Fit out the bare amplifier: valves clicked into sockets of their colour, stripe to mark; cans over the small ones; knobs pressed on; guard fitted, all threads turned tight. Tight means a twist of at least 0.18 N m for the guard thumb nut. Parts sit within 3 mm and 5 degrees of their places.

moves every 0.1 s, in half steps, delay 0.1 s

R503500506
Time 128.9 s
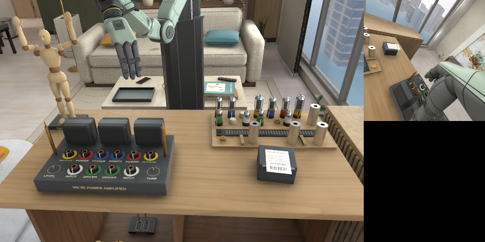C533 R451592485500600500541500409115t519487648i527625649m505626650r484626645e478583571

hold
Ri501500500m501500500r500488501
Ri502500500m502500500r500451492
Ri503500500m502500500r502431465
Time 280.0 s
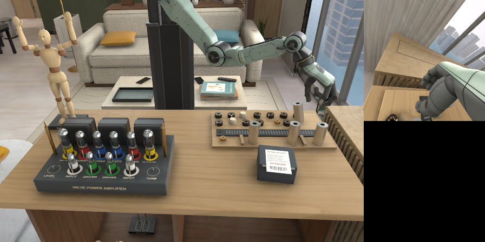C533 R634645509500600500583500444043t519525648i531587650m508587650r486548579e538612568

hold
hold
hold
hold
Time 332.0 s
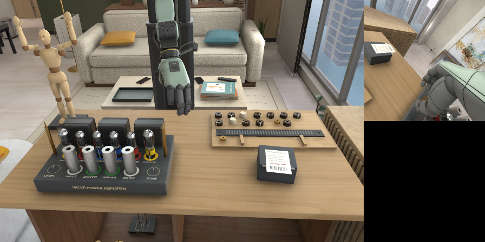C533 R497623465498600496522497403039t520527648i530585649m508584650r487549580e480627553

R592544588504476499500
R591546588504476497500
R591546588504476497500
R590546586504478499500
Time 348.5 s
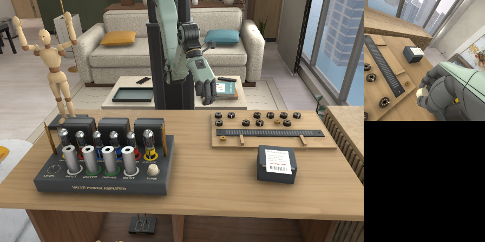C533 R515633498501600501530500405021t520537648i531576650m507577650r487550568e485640581

R382476437500524502500
R382482437498524502500
R380486438498524502500
R380492438498524502500
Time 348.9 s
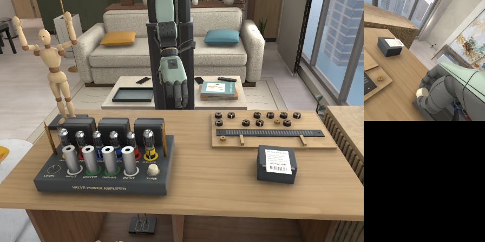C533 R489628485500600501513501401021t520537648i531576650m507577650r486551568e479637570

R380494438498524500500
R380496438498524500500
R380498438498524502500
R380498438498524502500
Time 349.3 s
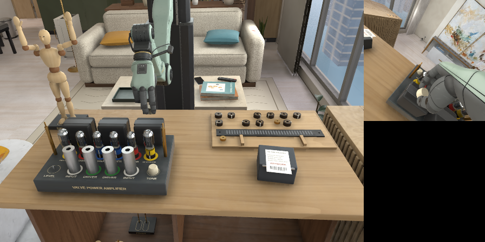C533 R463626472501600500496500400021t520537648i531576650m507577650r486551568e469632561

R380498436498524502500
R380500436498524502500t503536485i496480493
R380500438498524502500
R380500438498524502500
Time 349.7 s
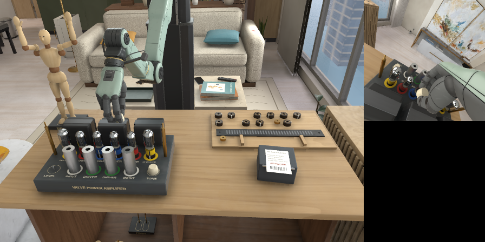C533 R437626458501600501478501402021t520537648i531576650m506577650r486551568e459625552

R378502438498524502500
R378506440498524502500
R381512442498524502500
R388526448498522502500
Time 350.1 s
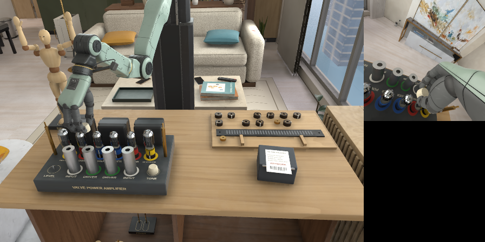C533 R411627445501600501461502408021t520537648i530576650m506577650r486551568e448615543

R397540455498520502500
R415558460496518503500
R435570462496516503500
R453576468496514503500
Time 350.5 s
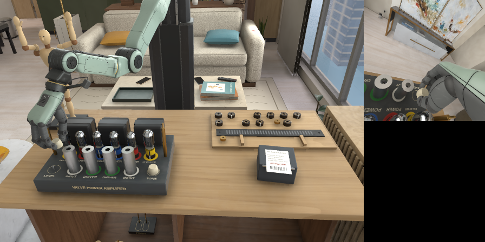C533 R390638436501600502449502414021t520537648i530576650m506577650r486551568e439605537

R470570479
R486556491496504503500
R495528497
hold
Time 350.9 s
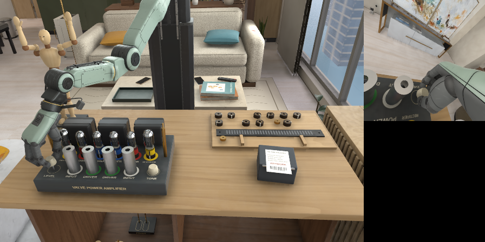C533 R384651432501600501444501417021t520537648i530576650m506577650r486551568e437601535

Rt502536485i498479492m501480491
hold
R500502498
R502504500
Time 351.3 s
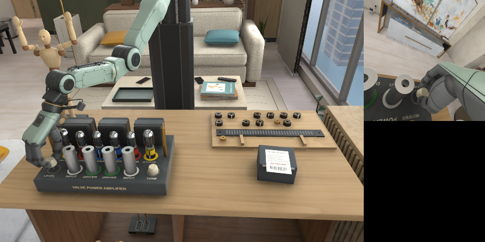C533 R384651432500600500444500417021t519537648i532575650m508578650r486551568e437602536

R504508499
R502512500
R502512500
hold
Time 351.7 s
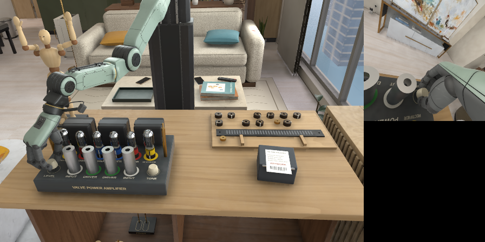C533 R385653432500600500444500417021t518537648i532575649m508578650r486551568e437602536

R500502502
Rt505536485i495481493
hold
R500504500
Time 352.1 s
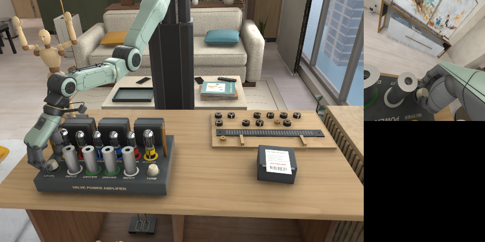C533 R385654432500600500444500417021t518537648i531575650m508578650r486551568e437602536

R500514500
R500522500
R500522500
R500522500
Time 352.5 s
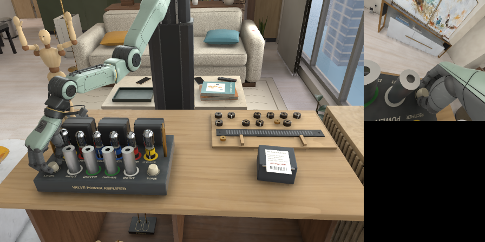C533 R385656432500600500444500417021t518536648i531575650m508578650r486551568e437602536

R500530500
R500536500
R500540502t506538484m499482492
R500544502
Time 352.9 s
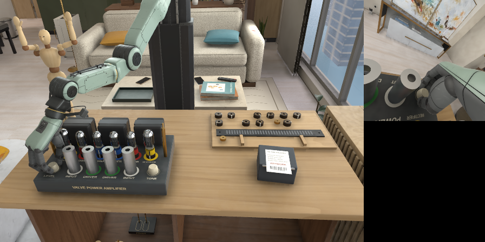C533 R385657432499600498444498417021t518535648i531574649m508577649r486551568e437602536

R500546502
R500550502
hold
R500544502
